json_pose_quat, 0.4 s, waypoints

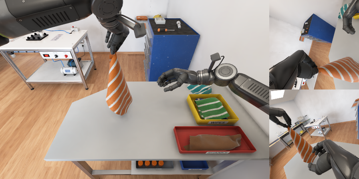R 490 -124 238, -34 83 -45, 92 38 0, 36, tips 15 21 124, 21 73 125, 4 73 125, -12 73 121, -27 75 109. L 544 77 372, 21 38 -90, -88 48 0, 0, tips 16 -39 125, 17 -51 126, 5 -47 126, -13 -47 122, -27 -48 109. Base. Head 0 40. Camera 104 -1 574, 73 0 -68, 0 -100 0
{"right": {"position": [0.490, -0.124, 0.238], "rotation": [0.437, -0.472, -0.707, -0.294], "gripper": 0.036, "thumb": [0.015, 0.021, 0.124], "index": [0.021, 0.073, 0.125], "middle": [0.004, 0.073, 0.125], "ring": [-0.012, 0.073, 0.121], "little": [-0.027, 0.075, 0.109]}, "left": {"position": [0.544, 0.077, 0.372], "rotation": [0.193, -0.497, 0.839, 0.114], "gripper": 0.000, "thumb": [0.016, -0.039, 0.125], "index": [0.017, -0.051, 0.126], "middle": [0.005, -0.047, 0.126], "ring": [-0.013, -0.047, 0.122], "little": [-0.027, -0.048, 0.109]}, "base": [0.000, 0.000, 0.000], "head": [0.001, 0.697]}

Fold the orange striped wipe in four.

{"right": {"position": [0.485, -0.135, 0.211], "rotation": [0.463, -0.497, -0.638, -0.361], "ring": [-0.013, 0.073, 0.121], "little": [-0.028, 0.075, 0.109]}, "left": {"position": [0.536, 0.078, 0.366], "rotation": [0.302, -0.471, 0.810, 0.177], "gripper": 0.001, "thumb": [0.017, -0.064, 0.114], "index": [0.019, -0.036, 0.120], "middle": [0.005, -0.041, 0.121]}}
